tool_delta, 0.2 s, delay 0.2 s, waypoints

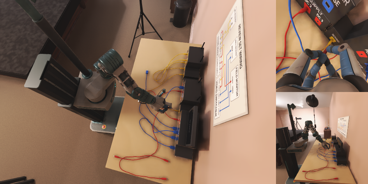R 106 1003 280, 61 79 -8, -14 0 -99, 1, tips 0 -9 158, 32 0 158, 0 10 157, 8 0 143. Base. Camera 1064, -9 92 38, 100 10 0

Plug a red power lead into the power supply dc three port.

R515468526499501501499t500506497i499500500m500493496r499500502 B500500500
